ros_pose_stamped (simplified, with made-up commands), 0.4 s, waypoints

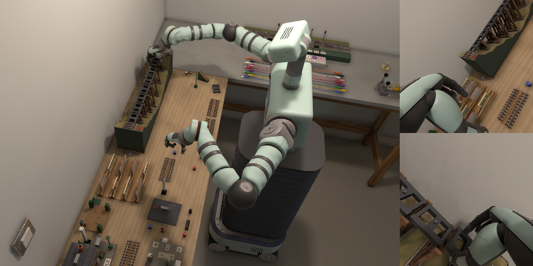R 661 -300 177, 0 0 -100, 100 -1 0, 22, tips 13 15 105, 13 62 105, 5 37 53. L 428 261 232, 0 0 -100, -97 26 0, 39, tips 13 -4 104, 13 -74 105, 5 -36 62. Base. Camera 248 1134 1394, 6 -64 -76, -98 -18 7
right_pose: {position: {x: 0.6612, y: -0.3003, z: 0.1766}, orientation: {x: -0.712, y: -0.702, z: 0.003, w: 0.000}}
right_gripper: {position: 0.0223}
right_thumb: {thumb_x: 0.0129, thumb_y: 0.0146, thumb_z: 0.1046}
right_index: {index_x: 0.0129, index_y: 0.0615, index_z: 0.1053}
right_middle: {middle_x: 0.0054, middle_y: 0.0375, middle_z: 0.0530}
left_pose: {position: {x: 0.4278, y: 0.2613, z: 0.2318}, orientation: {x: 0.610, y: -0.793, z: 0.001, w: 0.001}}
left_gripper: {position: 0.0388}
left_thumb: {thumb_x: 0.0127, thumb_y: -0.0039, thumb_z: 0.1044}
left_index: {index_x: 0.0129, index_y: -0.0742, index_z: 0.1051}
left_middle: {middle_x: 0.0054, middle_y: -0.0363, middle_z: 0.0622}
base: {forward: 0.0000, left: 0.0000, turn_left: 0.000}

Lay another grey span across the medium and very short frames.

right_pose: {position: {x: 0.6619, y: -0.2996, z: 0.1713}, orientation: {x: -0.713, y: -0.702, z: 0.003, w: 0.000}}
right_gripper: {position: 0.0072}
right_thumb: {thumb_x: 0.0140, thumb_y: 0.0321, thumb_z: 0.1014}
right_index: {index_x: 0.0148, index_y: 0.0446, index_z: 0.1013}
left_pose: {position: {x: 0.4279, y: 0.2611, z: 0.2318}, orientation: {x: 0.610, y: -0.793, z: 0.001, w: 0.001}}
left_gripper: {position: 0.0395}
left_thumb: {thumb_x: 0.0127, thumb_y: -0.0035, thumb_z: 0.1044}
left_index: {index_x: 0.0130, index_y: -0.0743, index_z: 0.1051}
left_middle: {middle_x: 0.0054, middle_y: -0.0363, middle_z: 0.0623}
